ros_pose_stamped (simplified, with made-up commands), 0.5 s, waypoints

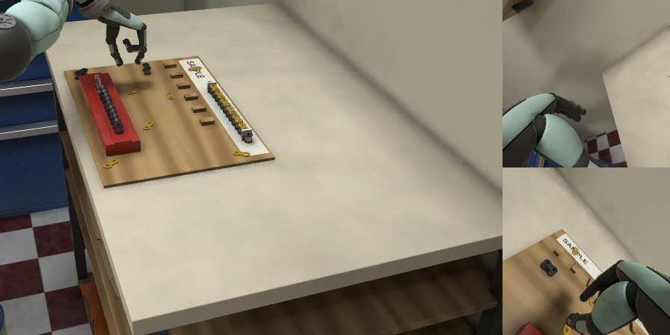R 462 -360 895, -1 0 -100, 91 -41 -1, 11, tips 13 23 105, 12 56 105, 5 36 61. L 466 -56 1175, 0 0 -100, -100 0 0, 81, tips 13 10 103, 18 -89 104, 3 -90 105. Camera -211 -1378 1426, 59 60 -54, 73 -69 4
right_pose: {position: {x: 0.4625, y: -0.3595, z: 0.8946}, orientation: {x: -0.840, y: -0.542, z: 0.004, w: 0.003}}
right_gripper: {position: 0.0107}
right_thumb: {thumb_x: 0.0128, thumb_y: 0.0229, thumb_z: 0.1046}
right_index: {index_x: 0.0124, index_y: 0.0564, index_z: 0.1052}
right_middle: {middle_x: 0.0050, middle_y: 0.0359, middle_z: 0.0615}
left_pose: {position: {x: 0.4660, y: -0.0560, z: 1.1747}, orientation: {x: -0.707, y: 0.707, z: 0.001, w: 0.000}}
left_gripper: {position: 0.0806}
left_thumb: {thumb_x: 0.0127, thumb_y: 0.0103, thumb_z: 0.1033}
left_index: {index_x: 0.0178, index_y: -0.0890, index_z: 0.1043}
left_middle: {middle_x: 0.0034, middle_y: -0.0895, middle_z: 0.1053}

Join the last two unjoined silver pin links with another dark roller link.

right_pose: {position: {x: 0.5305, y: -0.3230, z: 0.8685}, orientation: {x: -0.837, y: -0.548, z: 0.005, w: 0.004}}
right_gripper: {position: 0.0104}
right_thumb: {thumb_x: 0.0130, thumb_y: 0.0230, thumb_z: 0.1046}
right_index: {index_x: 0.0122, index_y: 0.0562, index_z: 0.1051}
right_middle: {middle_x: 0.0048, middle_y: 0.0355, middle_z: 0.0620}
left_pose: {position: {x: 0.4657, y: -0.0556, z: 1.1748}, orientation: {x: -0.707, y: 0.707, z: 0.001, w: 0.000}}
